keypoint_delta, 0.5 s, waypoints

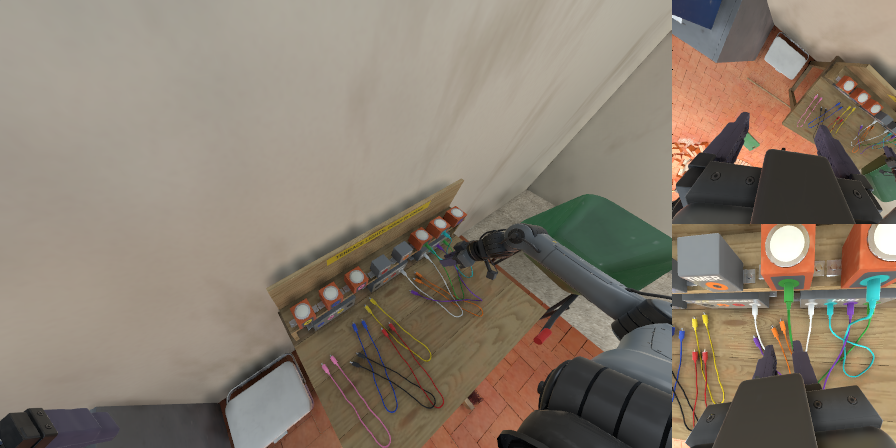R 427 769 422, -33 91 25, 71 7 70, 25. L -265 303 -67, 0 100 0, 53 0 85, 94. Base. Camera 955, 0 79 62, 100 0 0

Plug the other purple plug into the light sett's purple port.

R414595446539513486493507458 L500500500 B500500500
